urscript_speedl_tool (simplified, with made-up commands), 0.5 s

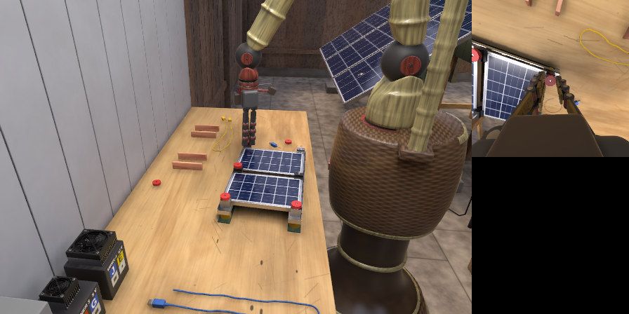R 37 498 1065, 0 100 0, -19 0 98, 24. Base. Camera 584, 0 47 88, 100 1 0

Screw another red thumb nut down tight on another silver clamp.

speedl(in_tool([-0.001, 0.000, 0.000, 0.00, 0.00, 2.22]), a=5)
rq_move(228)
set_base([0.000, 0.000, 0.000])
